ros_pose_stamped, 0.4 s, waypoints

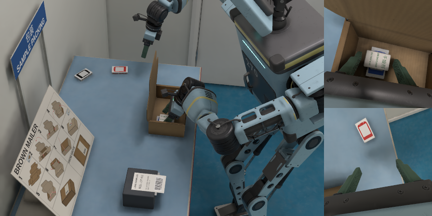R 385 -491 127, 20 -10 -97, -51 -86 -1, 85. L 421 -139 33, 45 -23 -86, -45 -89 0, 76. Base. Camera 949 1177 1435, -26 -68 -69, -94 34 3
right_pose: {position: {x: 0.3852, y: -0.4907, z: 0.1273}, orientation: {x: 0.958, y: -0.264, z: 0.111, w: 0.023}}
right_gripper: {position: 0.0846}
left_pose: {position: {x: 0.4213, y: -0.1393, z: 0.0330}, orientation: {x: 0.939, y: -0.223, z: 0.254, w: 0.060}}
left_gripper: {position: 0.0763}
base: {forward: 0.0000, left: 0.0000, turn_left: 0.000}

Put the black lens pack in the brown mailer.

right_pose: {position: {x: 0.4733, y: -0.5116, z: 0.1173}, orientation: {x: 0.929, y: -0.318, z: 0.187, w: 0.027}}
right_gripper: {position: 0.1030}
left_pose: {position: {x: 0.4247, y: -0.1299, z: 0.1030}, orientation: {x: 0.940, y: -0.223, z: 0.251, w: 0.060}}
base: {forward: 0.0000, left: 0.0001, turn_left: 0.000}
